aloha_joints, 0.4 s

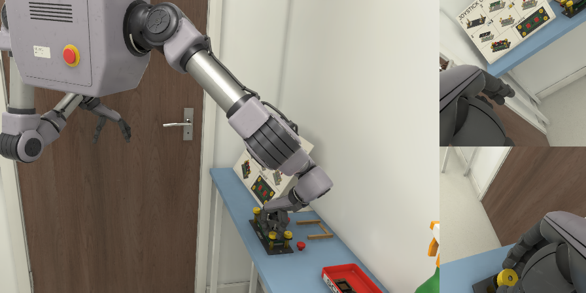R joints -25 55 91 95 -62 -93, 251 -466 866, -1 0 -100, 26 97 0, 19, tips 15 28 125, 22 61 126, 5 62 126, -11 40 66, -27 38 59. L joints -17 -2 139 25 -94 -39, 320 190 1019, 0 0 -100, -70 72 0, 96, tips 15 12 123, 26 -105 124, 5 -106 125, -16 -106 122, -40 -102 103. Torso joints 615. Base. Camera -721 -684 1484, 87 37 -34, 41 -91 6
[-0.303, -0.027, 2.430, 0.432, -1.645, -0.673, 1.00, 0.015, 0.012, 0.123, 0.026, -0.105, 0.124, 0.005, -0.106, 0.125, -0.016, -0.106, 0.122, -0.040, -0.102, 0.103, -0.437, 0.953, 1.586, 1.665, -1.077, -1.627, 0.19, 0.015, 0.028, 0.125, 0.022, 0.061, 0.126, 0.005, 0.062, 0.126, -0.011, 0.040, 0.066, -0.027, 0.038, 0.059, 0.615, 0.000, 0.000, 0.000]

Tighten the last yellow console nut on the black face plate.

[-0.303, -0.030, 2.430, 0.430, -1.646, -0.675, 1.00, 0.015, 0.012, 0.123, 0.026, -0.105, 0.124, 0.005, -0.106, 0.125, -0.016, -0.106, 0.122, -0.040, -0.102, 0.103, -0.716, 1.020, 1.775, 1.509, -0.465, -0.935, 0.02, 0.017, 0.049, 0.118, 0.021, 0.052, 0.123, 0.005, 0.054, 0.121, -0.011, 0.040, 0.061, -0.027, 0.038, 0.056, 0.615, 0.000, 0.000, 0.000]
